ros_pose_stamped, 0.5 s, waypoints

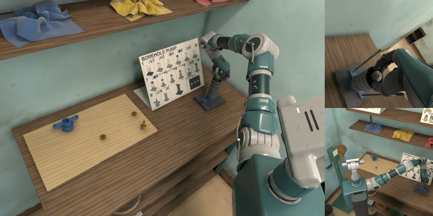R 125 -730 184, 0 0 -100, -99 15 0, 25, tips 12 27 124, 25 65 124, 7 68 125, -10 41 59, -22 40 54. Base. Camera 340 259 886, 4 -69 -72, -98 -18 12
pose: {position: {x: 0.1246, y: -0.7297, z: 0.1841}, orientation: {x: 0.652, y: -0.758, z: 0.002, w: 0.001}}
gripper: {position: 0.0245}
thumb: {thumb_x: 0.0115, thumb_y: 0.0267, thumb_z: 0.1240}
index: {index_x: 0.0245, index_y: 0.0647, index_z: 0.1245}
middle: {middle_x: 0.0067, middle_y: 0.0677, middle_z: 0.1251}
ring: {ring_x: -0.0098, ring_y: 0.0406, ring_z: 0.0589}
little: {little_x: -0.0217, little_y: 0.0398, little_z: 0.0536}
base: {forward: 0.0000, left: 0.0000, turn_left: 0.000}

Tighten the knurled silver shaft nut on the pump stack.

pose: {position: {x: 0.1247, y: -0.7300, z: 0.1838}, orientation: {x: 0.715, y: -0.699, z: 0.001, w: 0.000}}
gripper: {position: 0.0232}
thumb: {thumb_x: 0.0145, thumb_y: 0.0263, thumb_z: 0.1240}
index: {index_x: 0.0235, index_y: 0.0637, index_z: 0.1255}
middle: {middle_x: 0.0067, middle_y: 0.0637, middle_z: 0.1251}
ring: {ring_x: -0.0098, ring_y: 0.0406, ring_z: 0.0659}
little: {little_x: -0.0207, little_y: 0.0388, little_z: 0.0596}
